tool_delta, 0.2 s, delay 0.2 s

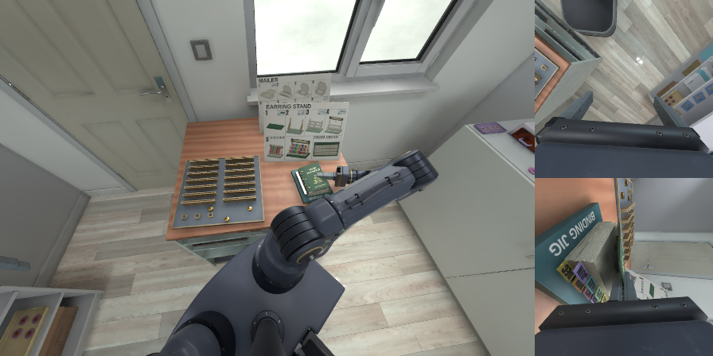R 242 683 476, -96 19 21, -20 -98 -5, 1. L -608 455 18, 0 100 0, -69 0 -72, 110. Base. Head -46 56. Camera 757, 0 83 56, 100 0 0

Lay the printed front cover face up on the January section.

R501501500505500498499 L500500500500500500500 B500500500 E500500
